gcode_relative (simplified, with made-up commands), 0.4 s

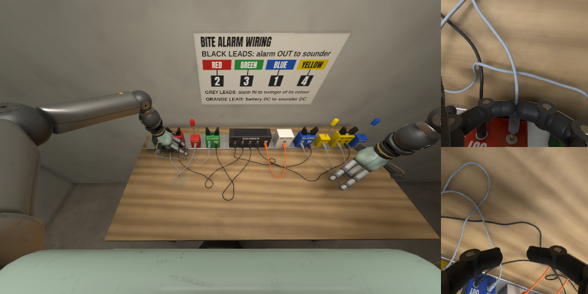R 431 -517 127, 10 14 -98, -65 76 5, 24, tips 0 -22 129, 23 101 131, 0 20 131, -23 102 129. L 586 258 44, 0 -10 -100, -1 100 -10, 0, tips 0 10 129, 23 -87 142, 0 -6 131, -23 -77 145. Base. Head 0 52. Camera 130 -2 665, 62 0 -79, 0 -100 0

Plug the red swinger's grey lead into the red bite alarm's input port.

T1 G91 G1 X0.0 Y0.0 Z0.0 A0.0 B0.0 C0.0 S24.5
T2 G91 G1 X12.4 Y0.0 Z0.5 A-0.2 B-0.2 C0.0 S0.0
